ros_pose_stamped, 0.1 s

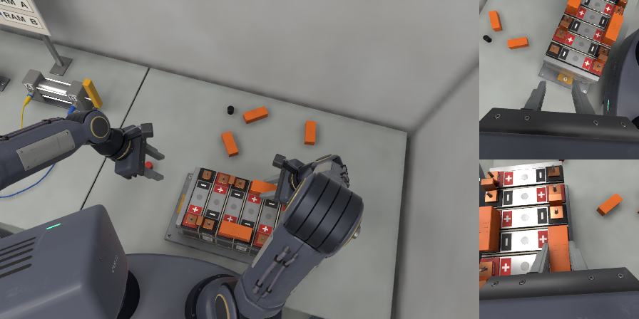R 370 -231 158, 10 55 -83, 99 -17 0, 31. L 365 48 243, 7 -49 -87, -99 -14 0, 45. Base. Camera -4 -156 1099, 43 1 -90, 10 -99 4
right_pose: {position: {x: 0.3701, y: -0.2312, z: 0.1582}, orientation: {x: -0.730, y: -0.618, z: -0.224, w: 0.186}}
right_gripper: {position: 0.0311}
left_pose: {position: {x: 0.3645, y: 0.0481, z: 0.2435}, orientation: {x: 0.731, y: -0.632, z: 0.196, w: 0.167}}
left_gripper: {position: 0.0451}
base: {forward: 0.0000, left: 0.0000, turn_left: 0.000}

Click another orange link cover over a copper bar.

right_pose: {position: {x: 0.3703, y: -0.2322, z: 0.1594}, orientation: {x: -0.730, y: -0.618, z: -0.223, w: 0.187}}
right_gripper: {position: 0.0431}
left_pose: {position: {x: 0.3644, y: 0.0481, z: 0.2432}, orientation: {x: 0.731, y: -0.632, z: 0.196, w: 0.167}}
base: {forward: 0.0000, left: -0.0001, turn_left: 0.000}
